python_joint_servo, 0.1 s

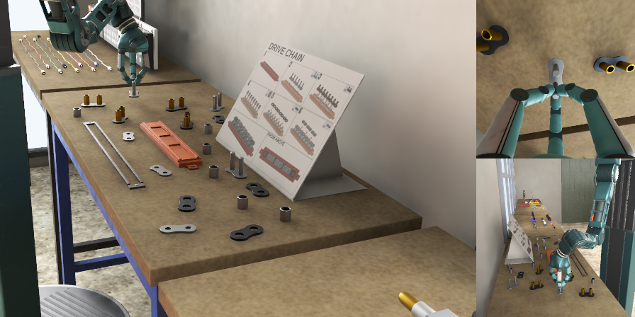R joints -21 20 91 -42 -109 -99, 479 76 74, 0 0 -100, -27 96 0, 5, tips 0 -11 151, 9 5 152, -10 6 152. Torso joints 743. Base. Camera -909 -1297 551, 77 53 -35, 58 -81 4
arm.servo_j([-0.360, 0.343, 1.580, -0.738, -1.894, -1.735])
arm.gripper.move(0.005)
arm.move_thumb(0.000, -0.011, 0.151)
arm.move_index(0.009, 0.005, 0.152)
arm.move_middle(-0.010, 0.006, 0.152)
torso.move(0.743)
base.move(0.000, 0.000, 0.000)

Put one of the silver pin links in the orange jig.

arm.servo_j([-0.345, 0.329, 1.618, -0.739, -1.903, -1.774])
arm.gripper.move(0.007)
arm.move_thumb(0.000, 0.005, 0.142)
arm.move_index(-0.013, -0.007, 0.136)
arm.move_middle(0.013, -0.007, 0.136)
